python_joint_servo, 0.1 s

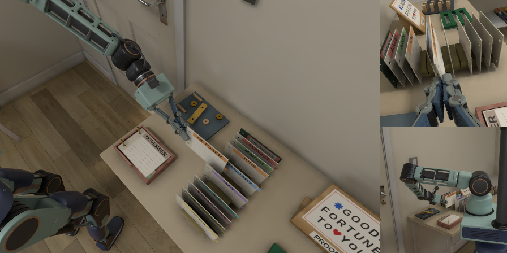R joints -8 80 -52 98 -16 27 -67, 344 -467 122, -37 -78 -50, -92 40 7, 2. Torso joints 421. Base. Camera 56 -579 676, 49 17 -86, 35 -94 2
arm.servo_j([-0.138, 1.394, -0.908, 1.715, -0.273, 0.467, -1.176])
arm.gripper.move(0.002)
torso.move(0.421)
base.move(0.000, 0.000, 0.000)

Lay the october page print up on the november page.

arm.servo_j([-0.220, 1.351, -0.879, 1.722, -0.283, 0.586, -1.187])
arm.gripper.move(0.000)
